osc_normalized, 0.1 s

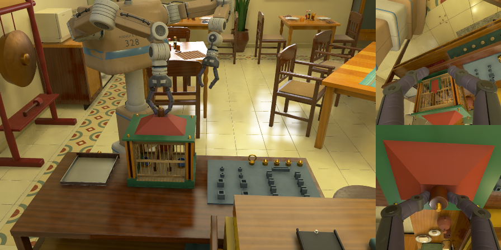R 470 -224 303, 14 -15 -98, 76 64 1, 22, tips 0 -20 145, 0 19 146. L 352 199 266, 9 -36 -93, 97 25 0, 30, tips 0 24 146, 0 -23 146. Base. Camera 1355 -991 854, -61 64 -47, 73 69 -1

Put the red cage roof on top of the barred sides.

[0.000, 0.001, -0.012, 0.000, 0.000, 0.000, 0.88, 0.000, 0.000, 0.000, 0.000, 0.000, 0.000, 0.000, 0.000, 0.000, 0.000, 0.000, 0.000, 0.52, 0.000, 0.000, 0.000, 0.000, 0.000, 0.000, 0.000, 0.000, 0.000]
